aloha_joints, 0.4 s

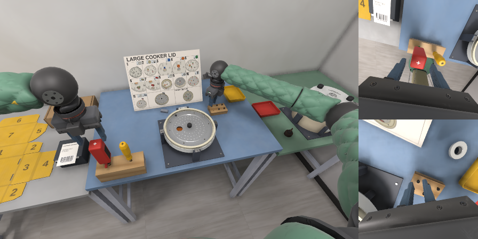R joints 57 49 -66 96 69 -89 4, 796 -319 58, 0 0 -100, 62 -78 0, 23. L joints 94 61 -97 142 -92 86 -96, 493 214 251, 0 0 -100, 6 -100 0, 62. Torso joints 782. Base. Head -10 48. Camera 141 -13 690, 66 -11 -74, -17 -99 0
[1.634, 1.071, -1.691, 2.475, -1.613, 1.503, -1.681, 0.57, 0.994, 0.862, -1.158, 1.679, 1.201, -1.557, 0.067, 0.21, 0.782, 0.000, 0.000, 0.000, -0.169, 0.831]

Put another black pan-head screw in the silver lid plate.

[1.634, 1.071, -1.691, 2.475, -1.613, 1.503, -1.681, 0.57, 0.986, 0.857, -1.160, 1.672, 1.194, -1.548, 0.065, 0.21, 0.782, 0.000, 0.000, 0.000, -0.170, 0.830]
